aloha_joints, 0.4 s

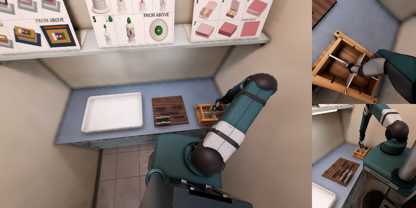R joints 30 64 86 26 -32, 498 -263 102, -55 -5 -83, 83 1 -56, 0, tips 64 32 115, 20 44 118, 5 36 71. Torso joints 870. Base. Camera 4 185 964, 47 9 -88, 18 -98 0
[0.530, 1.122, 1.496, 0.456, -0.565, 0.00, 0.064, 0.032, 0.115, 0.020, 0.044, 0.118, 0.005, 0.036, 0.071, 0.870, 0.000, 0.000, 0.000]

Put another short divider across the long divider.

[0.524, 1.079, 1.534, 0.460, -0.580, 0.00, 0.064, 0.032, 0.115, 0.021, 0.043, 0.118, 0.005, 0.036, 0.071, 0.870, 0.000, 0.000, 0.000]
